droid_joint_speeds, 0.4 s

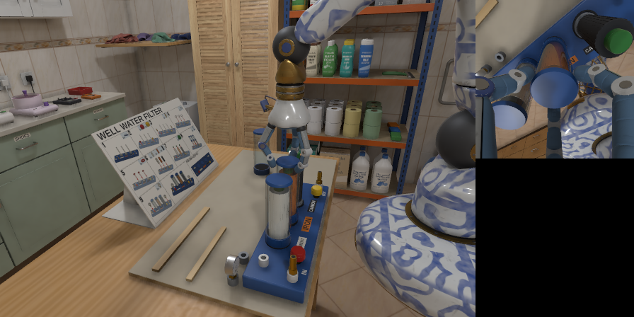R joints -8 4 -10 124 1 52 155, 395 -8 1012, 0 0 -100, -92 -39 0, 53, tips 0 -34 146, 30 16 146, -31 17 147. Torso joints 541. Base. Camera 259 619 1308, 35 -84 -41, -93 -37 -4

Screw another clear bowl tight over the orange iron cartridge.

[0.03, -0.01, 0.04, 0.00, -0.01, 0.01, -0.85, 0.58, 0.000, -0.012, 0.001, 0.008, 0.005, 0.001, -0.008, 0.005, 0.001, 0.000, 0.000, 0.000, 0.000]
